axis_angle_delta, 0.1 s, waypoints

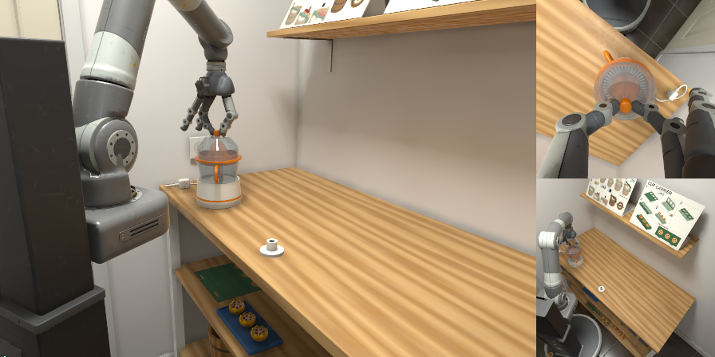R 584 115 246, 0 1 -100, -4 100 1, 16, tips 0 -21 175, 30 108 170, 0 18 178, -30 95 176. Camera -436 -673 434, 83 49 -26, 51 -86 1

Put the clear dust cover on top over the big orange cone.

position: 0.0 0.0 0.2; rotation: -0.89 -0.01 -0.47 0.9; gripper: 2.0; thumb: 0.0 -0.3 0.0; index: 0.0 0.0 0.0; middle: 0.0 0.3 0.0; ring: 0.0 0.1 -0.1
